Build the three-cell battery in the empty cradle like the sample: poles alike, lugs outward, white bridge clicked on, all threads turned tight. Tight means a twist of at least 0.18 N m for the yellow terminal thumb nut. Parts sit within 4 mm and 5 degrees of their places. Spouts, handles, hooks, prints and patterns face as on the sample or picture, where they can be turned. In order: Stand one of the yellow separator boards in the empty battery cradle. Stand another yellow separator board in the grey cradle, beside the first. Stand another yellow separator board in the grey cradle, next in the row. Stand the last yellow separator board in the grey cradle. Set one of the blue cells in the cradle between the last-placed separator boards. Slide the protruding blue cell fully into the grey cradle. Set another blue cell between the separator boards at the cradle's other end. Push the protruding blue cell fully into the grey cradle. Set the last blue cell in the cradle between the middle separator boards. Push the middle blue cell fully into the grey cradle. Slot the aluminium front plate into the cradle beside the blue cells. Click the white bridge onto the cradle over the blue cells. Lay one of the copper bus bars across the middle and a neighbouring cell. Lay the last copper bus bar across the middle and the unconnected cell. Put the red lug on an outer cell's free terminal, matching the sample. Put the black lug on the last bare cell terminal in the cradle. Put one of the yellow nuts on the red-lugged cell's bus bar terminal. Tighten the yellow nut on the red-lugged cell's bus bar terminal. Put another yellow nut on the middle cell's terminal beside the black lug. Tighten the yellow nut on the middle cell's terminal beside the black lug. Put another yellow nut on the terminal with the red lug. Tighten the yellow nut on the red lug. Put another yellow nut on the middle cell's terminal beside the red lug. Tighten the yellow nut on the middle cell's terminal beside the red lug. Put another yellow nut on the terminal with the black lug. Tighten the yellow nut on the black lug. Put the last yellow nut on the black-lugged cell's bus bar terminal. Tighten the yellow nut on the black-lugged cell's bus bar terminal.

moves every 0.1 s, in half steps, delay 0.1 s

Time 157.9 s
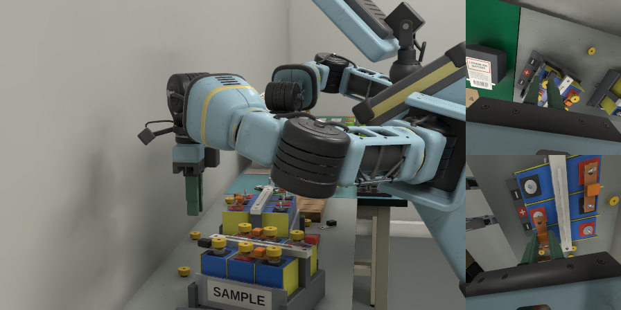C511 R528601632500600501402500519020e566537700 L481590536500600500520500598016e526553475

hold
R500500500
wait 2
R502506500498500502500
R504512498
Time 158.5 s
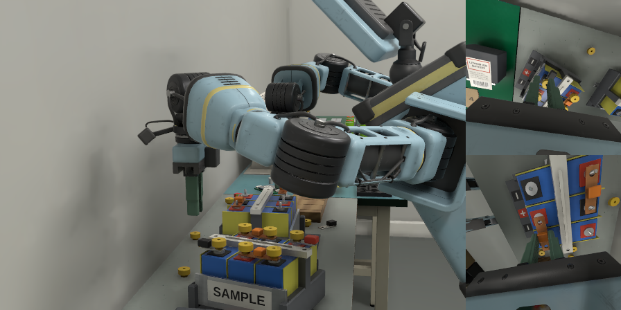C511 R528602632500600501402500519020e565538699 L481590536500600500520500598016e526553475

R504516498
R500518498
R500518500
R500514500500500502500
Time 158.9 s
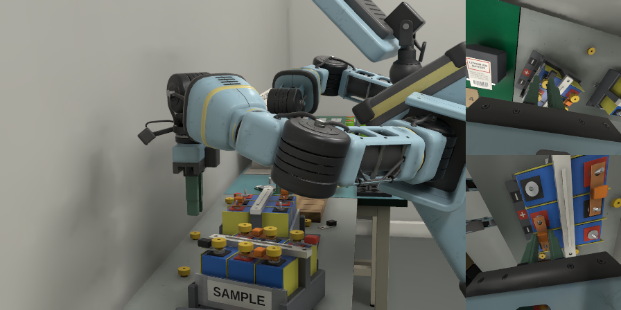C511 R529606632499600500402499519020e565539700 L481590536500600500520500598016e526553475

R500508500
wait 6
R500502500
hold
hold
R500502500500500500510
hold
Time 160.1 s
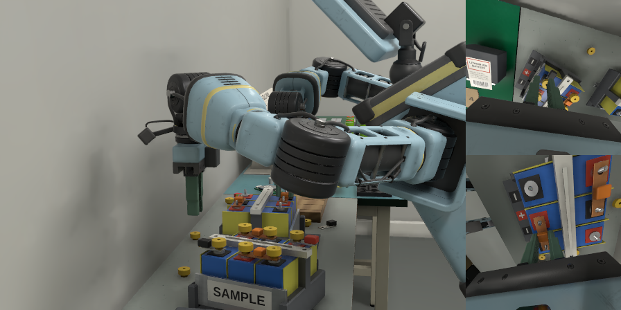C511 R529607632498600501402498519020e565540700 L481590536500600500520500598016e526553475

hold
hold
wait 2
R500486500
R498470504500498500500
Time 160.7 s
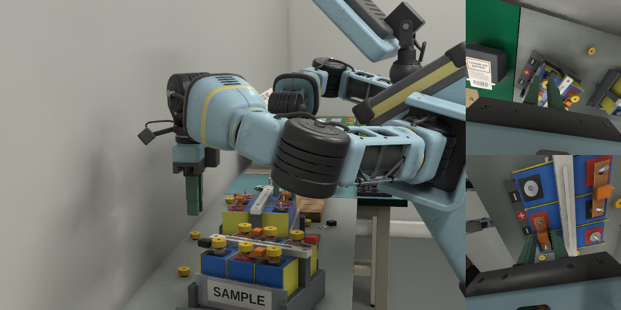C511 R529607632498600501402498519030e565540700 L481590536500600500520500598016e526553475

R494454523500494500500
R488452547500488500506e528480526
R483468574500480500500e538492541
R478490594502474498500e541508549
